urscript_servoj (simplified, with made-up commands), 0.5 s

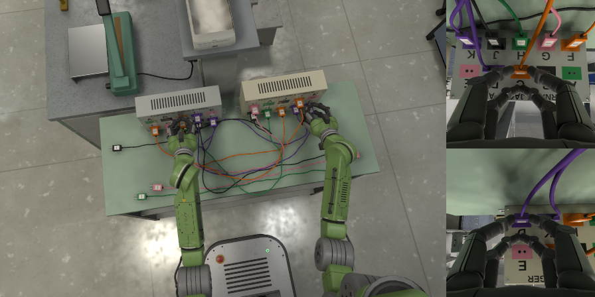R joints 17 -20 62 60 35 -56 -98, 658 -312 907, 83 0 -56, 0 100 0, 18, tips 18 -15 146, 18 19 146, -18 4 146, -18 -7 146. L joints -4 -24 66 69 14 -64 -70, 659 170 970, 84 -1 -54, 2 100 0, 18, tips 19 17 146, 18 -17 146, -18 -6 146, -18 5 146. Torso joints 698. Base. Camera 280 91 2014, 25 -4 -97, -17 -99 0
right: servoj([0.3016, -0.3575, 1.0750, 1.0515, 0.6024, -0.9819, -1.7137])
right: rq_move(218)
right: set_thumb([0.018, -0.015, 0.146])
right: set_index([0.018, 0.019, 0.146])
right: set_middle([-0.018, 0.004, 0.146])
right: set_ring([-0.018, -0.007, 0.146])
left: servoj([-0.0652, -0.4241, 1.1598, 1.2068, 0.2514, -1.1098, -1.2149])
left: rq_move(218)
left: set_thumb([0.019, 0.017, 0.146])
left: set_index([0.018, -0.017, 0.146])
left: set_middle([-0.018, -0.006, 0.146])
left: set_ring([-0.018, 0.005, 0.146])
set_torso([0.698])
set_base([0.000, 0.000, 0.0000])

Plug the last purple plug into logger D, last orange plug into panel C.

right: servoj([0.3266, -0.3806, 0.9000, 1.1514, 0.7821, -0.6410, -2.0668])
right: rq_move(249)
right: set_thumb([0.018, -0.005, 0.142])
right: set_index([0.018, 0.004, 0.141])
right: set_middle([-0.018, -0.011, 0.138])
right: set_ring([-0.018, 0.007, 0.139])
left: servoj([-0.0703, -0.4852, 1.0095, 1.3088, 0.0858, -0.6849, -1.3039])
left: rq_move(249)
left: set_thumb([0.019, 0.003, 0.141])
left: set_index([0.018, 0.002, 0.138])
left: set_middle([-0.018, 0.012, 0.137])
left: set_ring([-0.018, -0.014, 0.136])
